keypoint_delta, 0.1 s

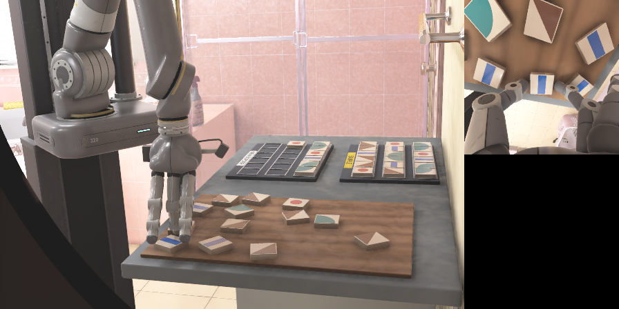R -127 438 1144, -1 100 -2, -10 -2 -100, 52, tips 0 -39 176, 30 125 157, 0 36 178, -30 122 159. Base. Camera 472, -1 26 96, 100 6 0

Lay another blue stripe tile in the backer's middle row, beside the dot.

R500502500500500504500500495t500500500i500501500m500500500r500503497 B500500500
